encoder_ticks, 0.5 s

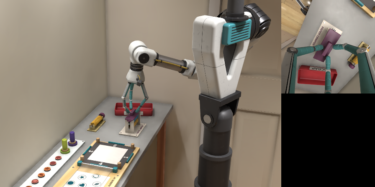R joints 36 25 -52 109 41 -104 32, 525 -78 106, 9 5 -99, 89 45 10, 32, tips 0 -23 200, 20 11 200, -20 11 200. Torso joints 491. Base. Camera -744 1155 898, 65 -66 -37, -71 -70 1
2453,2328,1453,3289,2518,866,2407,32,0,-23,200,20,11,200,-20,11,200,491,0,0,2048

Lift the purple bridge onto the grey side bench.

2445,2329,1447,3280,2510,881,2403,17,0,13,187,-20,-12,182,20,-12,182,491,0,0,2048
